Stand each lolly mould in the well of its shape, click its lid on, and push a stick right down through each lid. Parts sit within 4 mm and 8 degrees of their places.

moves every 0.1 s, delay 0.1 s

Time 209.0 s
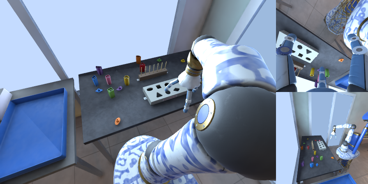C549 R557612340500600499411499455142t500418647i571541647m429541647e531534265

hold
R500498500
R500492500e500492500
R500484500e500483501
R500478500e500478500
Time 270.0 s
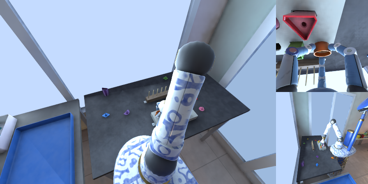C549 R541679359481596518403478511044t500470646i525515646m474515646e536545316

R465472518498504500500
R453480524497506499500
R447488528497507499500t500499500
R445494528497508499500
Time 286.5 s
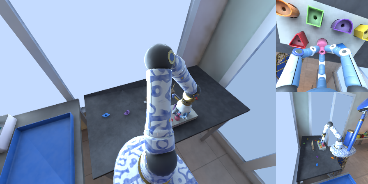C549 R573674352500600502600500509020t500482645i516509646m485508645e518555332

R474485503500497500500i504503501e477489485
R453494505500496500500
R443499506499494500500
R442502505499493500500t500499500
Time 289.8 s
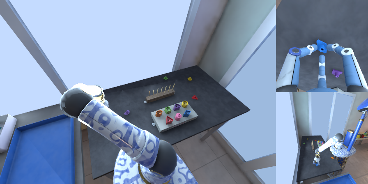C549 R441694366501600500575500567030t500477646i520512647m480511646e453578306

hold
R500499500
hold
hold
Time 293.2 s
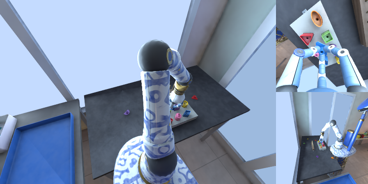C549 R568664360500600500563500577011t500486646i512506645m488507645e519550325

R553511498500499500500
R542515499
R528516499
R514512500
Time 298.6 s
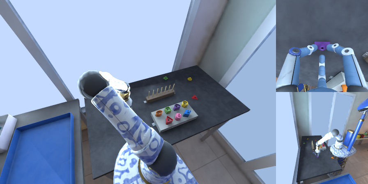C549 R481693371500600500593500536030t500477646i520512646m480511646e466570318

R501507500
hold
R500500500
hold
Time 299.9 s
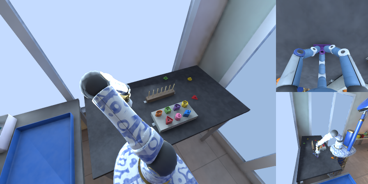C549 R482695371500600500594500535011t500486646i512507646m488507645e466571319

R503488500500496500500
R508477500500491500500i487492492
R522471501500482501500
R536470501500473500500e527475500
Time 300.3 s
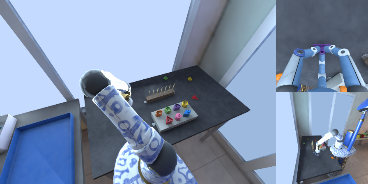C549 R484688371500600500589500545011t500487646i512507645m488507645e471564318

R542475502500467500500e529477503
R540481502500466500500
R539485502499466499500
R538487501499466499500
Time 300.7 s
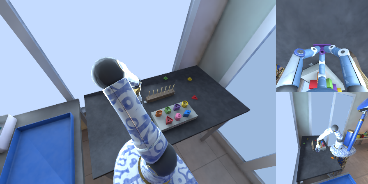C549 R502679371499600501558500582011t500487646i512506645m488507645e485556319

R536489501500465499500
R535491501500466500500
R535492501500466500500
R535492502500465500500
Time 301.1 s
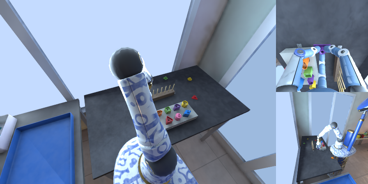C549 R518674372499600500509500600011t500487646i512506645m488507645e499551321

R535493502500466499500
R535493501500466499500
R535494501500466500500
R536494501500465500500e524499503
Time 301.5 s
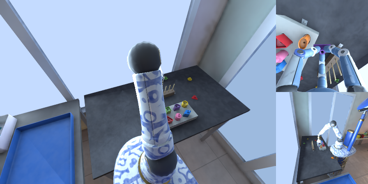C549 R534671372500600500458500591011t500487646i512506645m488507645e511548323

R538495502500465500500
R540496501500466500500
R544497501500466499500
R546498502500466499500
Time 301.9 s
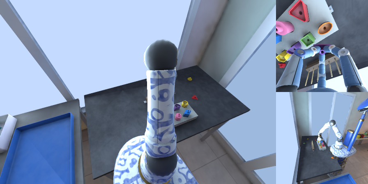C549 R551669372499600499418500557011t500487646i512506645m488507645e523549324

R547501502501469500500
R547503502501474500500
R537505501500485499500
R524507501500494499500
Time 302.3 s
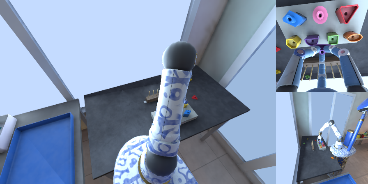C549 R571670373499600499402500518011t500487646i512506645m488507645e535552327

R511505501
R503501500
hold
hold
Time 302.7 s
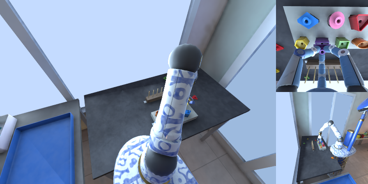C549 R576671373500600499401500515011t500487646i512506645m488507645e537553328

R499505501500501499500
R499510501500501498500
R499511501
R499510500
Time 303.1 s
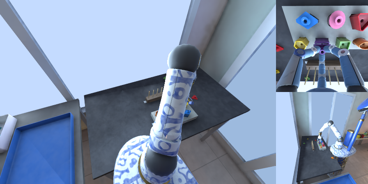C549 R575674373502600499401502516011t500487646i512506645m488507645e537555330

R500509500
R500510500t500511494i487492492m512492493
R499512500e498507508
R498514500499500500500t500510495i486493492m514493492e499508509
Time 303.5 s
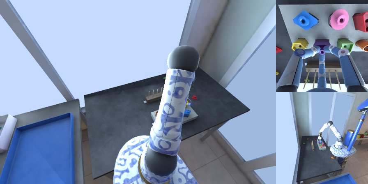C549 R576677374502600500401502516011t500487645i512506645m488506645e537556332

R498514501
hold
hold
R498507501t500505498i493496497m507496497
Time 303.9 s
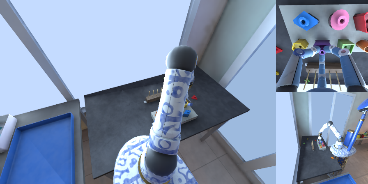C549 R576677374503600499401503516011t500487644i512506644m489506644e537556332

R498500501t500500501i499500500m501500500
R499499500t500499500i501501500m499501500
Rt500499500i501501500m499501500
Rt500498499i501501499m499501499
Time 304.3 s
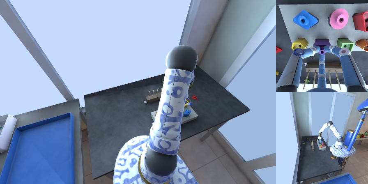C549 R576677373502600499401503516014t500485645i514507645m487507645e537556331

R499498500t500497500i502501500m498501500
R497489500t500496500i503502500m497502500
R492480499t500498500i502501500
R473483496500501500500
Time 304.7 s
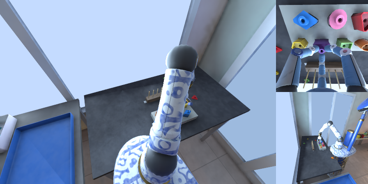C549 R575675373502600499401502516019t500482645i516508645m485508645e536555330

R452491494500503500500t500498501i502501501m498501501
R441496493500503501500t500497501i503502501m497502501
R439499492500503501500t500497501i503502501m497502501
R439502492500504501500t500497500i502502501m497502501
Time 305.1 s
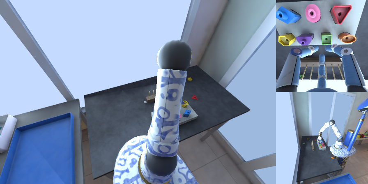C549 R557670371502600499402502519024t500479646i518509645m483510645e526548324

R438503492500505501500t500498500e470495490
R439504492500504501500t500499501i501501501
R440505492500503501500
R443505493500503502500
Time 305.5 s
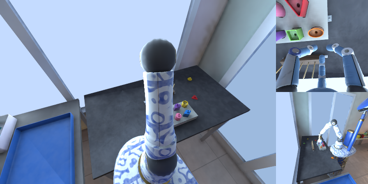C549 R527671368502600500403501526030t500477647i520511646m480511646e511545318

R447506493500503502500
R461506495
R474505497
R487502498
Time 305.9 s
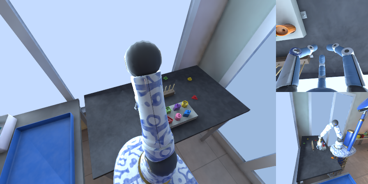C549 R506674365500600500404500529030t500477647i520511646m480512646e503546316

hold
R500500500
hold
hold
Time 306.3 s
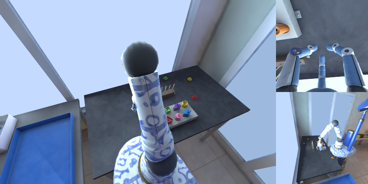C549 R504674365500600500404500529030t500477647i520511646m480512646e503546316

B499495500
B497485500
B494474500
B492466500
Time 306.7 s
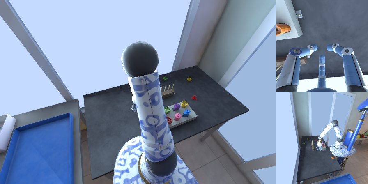C549 R504674365500600500404500529030t500477647i520511646m480512646e505546317

B491461500
B491457500
B491457500
B492459500
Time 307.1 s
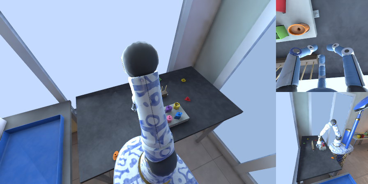C549 R504674365500600500404500529030t500477647i520511646m480512646e505546317

B493464500
B494471500
B495480500
B498490500
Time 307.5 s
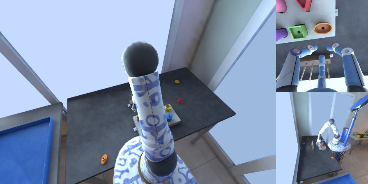C549 R504674365500600500404500529030t500477647i520511646m480512646e503546316

B499496500
B499493500
B499486500
B498479500
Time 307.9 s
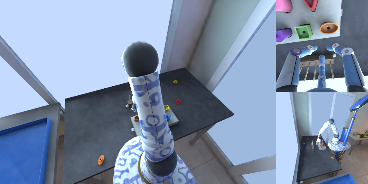C549 R505674365500600500404500529030t500477647i520511646m480512646e504546317

B497472500
B497466500
B497461500
B496457500
